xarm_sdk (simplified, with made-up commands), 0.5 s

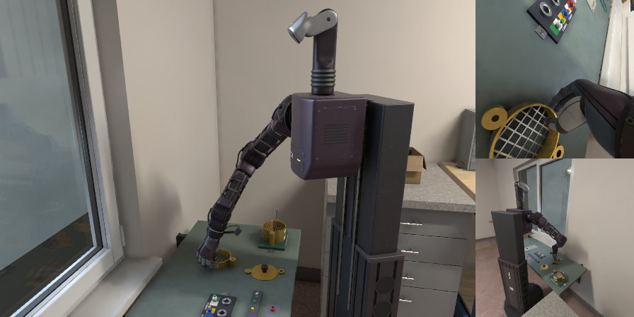R 360 -255 26, -3 -43 -90, 62 70 -35, 18, tips 12 24 104, 17 55 105, 3 55 105, -10 56 102, -23 57 92. Base. Camera 434 909 776, -15 -95 -28, -99 16 -2
arm.set_servo_cartesian([359.8, -255.3, 26.4, -158.7, 14.2, 144.0])
arm.set_gripper_position(195)
arm.move_thumb(12.2, 23.8, 104.0)
arm.move_index(17.5, 55.0, 105.1)
arm.move_middle(2.9, 54.7, 105.4)
arm.move_ring(-10.4, 55.8, 102.2)
arm.move_little(-23.2, 57.1, 91.8)
base.move(0.0, 0.0, 0.0)

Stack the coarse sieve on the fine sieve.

arm.set_servo_cartesian([359.2, -255.3, 20.2, -158.7, 14.2, 144.0])
arm.set_gripper_position(112)
arm.move_thumb(12.1, 27.8, 104.0)
arm.move_index(17.4, 51.0, 105.1)
arm.move_middle(2.9, 49.7, 105.4)
arm.move_ring(-10.4, 50.8, 102.2)
arm.move_little(-23.2, 52.1, 91.8)
base.move(0.0, 0.1, 0.0)
